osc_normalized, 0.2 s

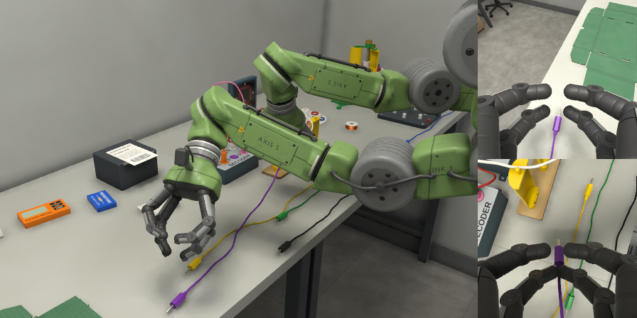R 480 67 114, 14 -39 -91, -94 -33 0, 12, tips 18 -14 131, 18 14 130, -18 7 144, -18 -6 143. L 402 489 125, -29 72 -63, 93 37 0, 12, tips 18 14 131, 18 -14 130, -18 -16 147, -18 16 146. Base. Camera -57 864 560, 59 -68 -43, -76 -65 0

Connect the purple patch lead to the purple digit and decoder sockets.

[-0.006, 0.055, 0.058, 0.192, 0.069, 0.001, 0.82, 0.000, 0.000, 0.000, 0.000, 0.000, 0.000, 0.000, 0.000, 0.000, 0.000, 0.000, 0.000, -0.004, 0.003, -0.080, 0.160, 0.055, 0.005, 0.81, 0.000, 0.000, 0.000, 0.000, 0.000, 0.000, 0.000, 0.000, 0.000, 0.000, 0.000, 0.000, 0.000, 0.000, 0.000]
